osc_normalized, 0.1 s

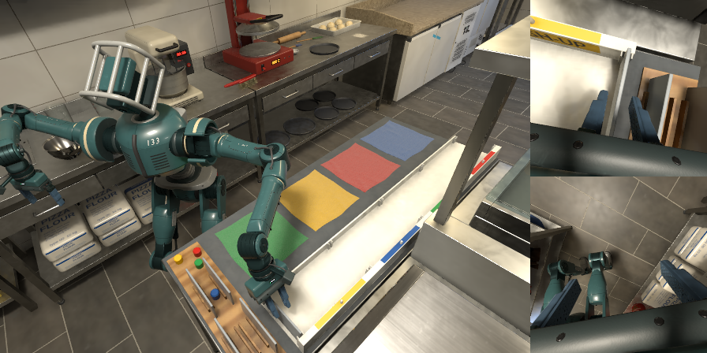R 312 -323 184, 0 0 -100, 0 -100 0, 110. L 539 562 93, 28 32 -91, 76 -64 1, 30. Base. Camera 891 655 876, -73 -19 -65, -18 98 -9

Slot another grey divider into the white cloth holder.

[0.000, 0.000, 0.000, 0.000, 0.000, 0.000, -1.00, 0.020, -0.027, 0.038, 0.000, 0.000, 0.000, 0.45, 0.000, 0.000, 0.000]
